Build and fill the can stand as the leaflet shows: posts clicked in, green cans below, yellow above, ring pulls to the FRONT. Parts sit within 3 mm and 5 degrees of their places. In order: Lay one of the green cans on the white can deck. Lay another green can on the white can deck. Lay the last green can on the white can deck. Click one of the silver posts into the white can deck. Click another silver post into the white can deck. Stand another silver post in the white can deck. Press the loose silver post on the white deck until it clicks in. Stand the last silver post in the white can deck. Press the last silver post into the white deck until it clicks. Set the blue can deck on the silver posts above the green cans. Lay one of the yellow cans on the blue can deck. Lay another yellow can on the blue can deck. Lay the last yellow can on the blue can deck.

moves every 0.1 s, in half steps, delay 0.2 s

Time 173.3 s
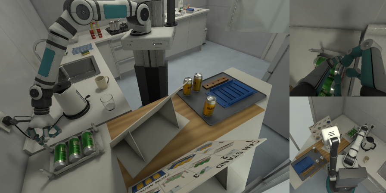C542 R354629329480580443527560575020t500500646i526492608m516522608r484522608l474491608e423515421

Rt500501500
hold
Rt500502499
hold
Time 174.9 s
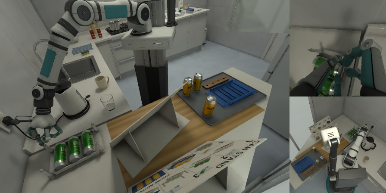C542 R354630330479579442527562574021t500498648i526492608m516522608r484522608l474491608e423516421

hold
hold
R505522504t500507496
R505512504
R504504502
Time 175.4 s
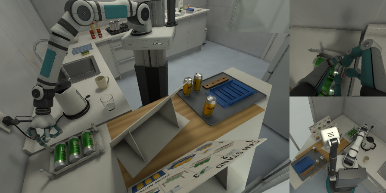C542 R354630330479579442527562574020t500500647i526492608m516522608r484522608l474491608e423516421

R504496502
R504486502
R502474503
R501462502t500499500
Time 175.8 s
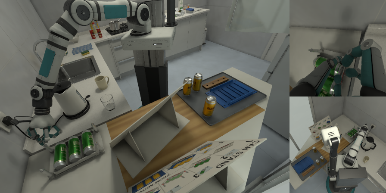C542 R354629329480580443527561575022t500503645i526492608m516522608r484522608l474491608e423514421

R501458502t500496503
R501460502t500495503
R502470503
R502482503t500498501
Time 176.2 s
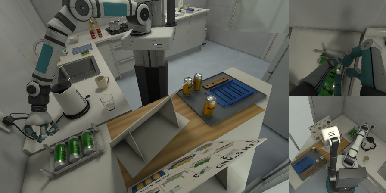C542 R354622329480580443527560575022t500503645i526492608m516522608r484522608l474491608e424509422

hold
hold
Rt500499500i500500501l500500501
Rt500487505i506498513m502503511r498503511l494498513
Rt500457510i531490533m512516531r488516531l469490533
